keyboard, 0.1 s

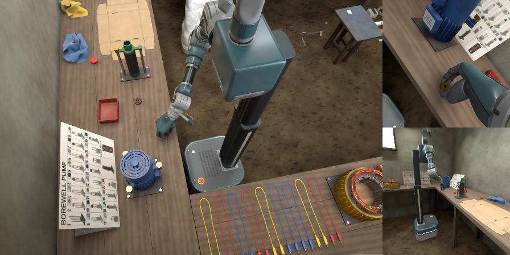R -91 1218 545, 1 100 -1, -81 0 -59, 17, tips 15 31 124, 24 62 126, 7 63 125, -10 41 57, -22 41 52. Base. Camera 2036, 2 90 43, 100 -3 0

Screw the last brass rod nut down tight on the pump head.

> r6 q1 x14
